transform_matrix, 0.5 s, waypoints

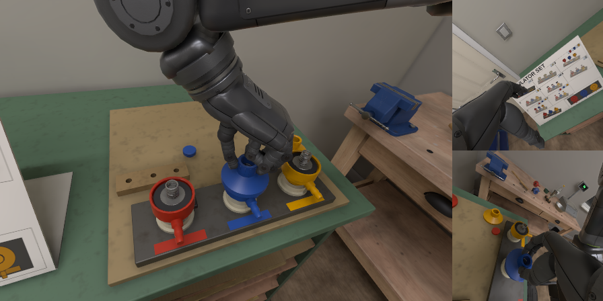R 385 -159 124, 0 0 -100, -35 -93 0, 24, tips 16 27 124, 25 65 125, 7 66 125, -10 43 56, -22 42 51. L 329 402 332, 0 0 -100, -100 0 0, 96, tips 15 12 123, 21 -106 124, 4 -106 125, -13 -107 122, -28 -104 102. Base. Head -22 30. Camera 204 -32 345, 66 -32 -68, -36 -93 9
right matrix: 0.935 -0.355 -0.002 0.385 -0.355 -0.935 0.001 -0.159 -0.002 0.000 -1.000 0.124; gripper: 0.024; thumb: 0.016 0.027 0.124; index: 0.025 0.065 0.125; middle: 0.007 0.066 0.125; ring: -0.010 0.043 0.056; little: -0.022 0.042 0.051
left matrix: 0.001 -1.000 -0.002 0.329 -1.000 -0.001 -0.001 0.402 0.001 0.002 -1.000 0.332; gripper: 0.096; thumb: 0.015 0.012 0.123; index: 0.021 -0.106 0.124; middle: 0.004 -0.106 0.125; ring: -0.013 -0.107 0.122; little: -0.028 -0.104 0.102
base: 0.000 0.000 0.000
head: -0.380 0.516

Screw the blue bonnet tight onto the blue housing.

right matrix: 0.998 -0.066 -0.003 0.384 -0.066 -0.998 0.002 -0.159 -0.003 -0.002 -1.000 0.123; gripper: 0.040; thumb: 0.015 0.016 0.124; index: 0.024 0.076 0.125; middle: 0.007 0.076 0.125; ring: -0.010 0.043 0.058; little: -0.022 0.041 0.052
left matrix: 0.000 -1.000 -0.001 0.329 -1.000 0.000 -0.001 0.402 0.001 0.001 -1.000 0.332
head: -0.377 0.516
